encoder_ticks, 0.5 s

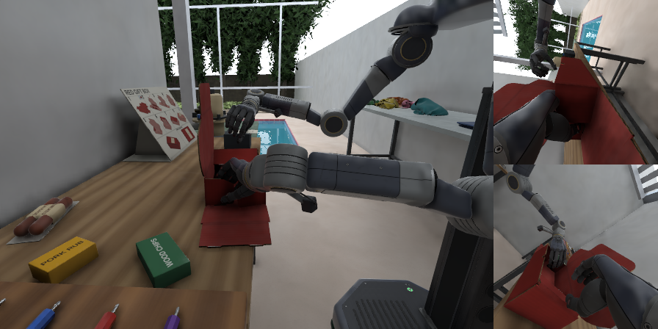R joints 14 45 -3 56 77 -92 -97, 598 -106 899, 31 57 -76, -8 82 57, 31, tips 16 26 123, 21 70 125, 4 72 125, -12 74 121, -27 76 109. L joints 38 33 -46 71 80 -59 -113, 607 124 802, 66 -22 -71, 6 97 -25, 0, tips 11 -42 124, 21 -55 125, 5 -54 126, -13 -55 122, -28 -60 109. Torso joints 526. Base. Camera 521 658 1064, 7 -95 -32, -100 -7 -1
2208,2557,2018,2690,2922,996,942,31,16,26,123,21,70,125,4,72,125,-12,74,121,-27,76,109,2483,2423,1524,2856,2960,1382,760,0,11,-42,124,21,-55,125,5,-54,126,-13,-55,122,-28,-60,109,526,0,0,2048

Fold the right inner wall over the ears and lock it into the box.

2189,2640,2001,2467,2941,969,658,39,15,20,124,21,74,125,4,74,125,-12,75,121,-27,76,109,2480,2417,1523,2846,2962,1389,739,0,15,-55,120,21,-44,120,4,-48,122,-12,-52,121,-28,-60,109,526,0,0,2048
